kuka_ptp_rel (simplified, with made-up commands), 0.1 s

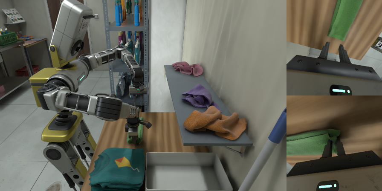R joints 96 27 -125 107 -94 49 79, 384 -78 850, 1 15 -99, 0 -99 -15, 15. L joints 100 46 -110 115 -87 72 -18, 396 158 954, 1 -9 -100, -100 -9 0, 31. Torso joints 443. Base. Camera 462 -931 1559, -3 89 -45, 100 3 -1

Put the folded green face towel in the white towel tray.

R: PTP_REL {A1 -0.07, A2 -0.54, A3 0.22, A4 -0.45, A5 0.65, A6 0.45, A7 -0.12}
R: GRIP(7.6)
L: PTP_REL {A1 -0.02, A2 0.04, A3 0.00, A4 -0.03, A5 0.01, A6 -0.02, A7 -0.07}
